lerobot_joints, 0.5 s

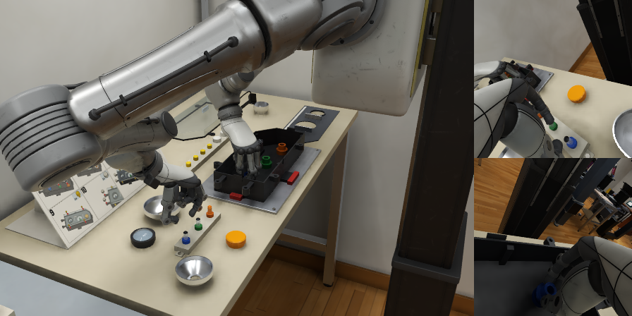R joints 42 50 -79 119 87 -62 -74, 354 -139 47, 0 0 -100, -78 62 0, 13, tips 16 36 134, 26 67 136, 7 65 135, -11 47 60. L joints 48 59 -87 125 82 -42 -50, 375 148 77, 0 0 -100, 43 90 0, 14, tips 16 -29 122, 18 -72 124, 7 -47 81, -11 -43 71. Torso joints 891. Base. Camera -113 905 694, 38 -80 -47, -90 -43 -1
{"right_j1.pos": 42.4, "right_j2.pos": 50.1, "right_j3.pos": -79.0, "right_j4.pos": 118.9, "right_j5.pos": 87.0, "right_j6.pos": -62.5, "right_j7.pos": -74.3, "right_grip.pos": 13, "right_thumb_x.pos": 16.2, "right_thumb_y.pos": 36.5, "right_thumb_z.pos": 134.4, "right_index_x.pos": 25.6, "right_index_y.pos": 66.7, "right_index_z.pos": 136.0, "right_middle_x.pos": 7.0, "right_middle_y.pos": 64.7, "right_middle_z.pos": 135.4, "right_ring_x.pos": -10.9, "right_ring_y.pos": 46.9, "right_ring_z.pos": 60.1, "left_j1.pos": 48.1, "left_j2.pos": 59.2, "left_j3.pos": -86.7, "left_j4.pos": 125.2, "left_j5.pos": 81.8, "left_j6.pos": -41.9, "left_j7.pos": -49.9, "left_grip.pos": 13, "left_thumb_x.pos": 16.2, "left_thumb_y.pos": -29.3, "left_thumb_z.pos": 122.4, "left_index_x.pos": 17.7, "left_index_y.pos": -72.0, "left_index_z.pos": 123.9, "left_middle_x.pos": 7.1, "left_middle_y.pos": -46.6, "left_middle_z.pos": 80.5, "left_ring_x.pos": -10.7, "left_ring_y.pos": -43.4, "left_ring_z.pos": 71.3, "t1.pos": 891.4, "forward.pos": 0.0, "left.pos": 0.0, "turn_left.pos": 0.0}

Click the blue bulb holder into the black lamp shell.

{"right_j1.pos": 42.0, "right_j2.pos": 49.6, "right_j3.pos": -79.2, "right_j4.pos": 118.0, "right_j5.pos": 86.7, "right_j6.pos": -62.2, "right_j7.pos": -74.8, "right_grip.pos": 0, "right_thumb_x.pos": 16.2, "right_thumb_y.pos": 56.3, "right_thumb_z.pos": 127.4, "right_index_x.pos": 23.6, "right_index_y.pos": 53.1, "right_index_z.pos": 130.9, "right_middle_x.pos": 7.0, "right_middle_y.pos": 59.1, "right_middle_z.pos": 132.4, "right_ring_x.pos": -10.9, "right_ring_y.pos": 46.3, "right_ring_z.pos": 60.2, "left_j1.pos": 48.1, "left_j2.pos": 59.2, "left_j3.pos": -86.7, "left_j4.pos": 125.2, "left_j5.pos": 81.8, "left_j6.pos": -41.9, "left_j7.pos": -49.9, "left_grip.pos": 14, "left_thumb_x.pos": 15.8, "left_thumb_y.pos": -29.4, "left_thumb_z.pos": 122.4, "left_index_x.pos": 17.6, "left_index_y.pos": -71.9, "left_index_z.pos": 123.9, "left_middle_x.pos": 7.1, "left_middle_y.pos": -46.7, "left_middle_z.pos": 80.7, "left_ring_x.pos": -10.7, "left_ring_y.pos": -43.1, "left_ring_z.pos": 71.8, "t1.pos": 891.4, "forward.pos": 0.1, "left.pos": 0.1, "turn_left.pos": 0.0}
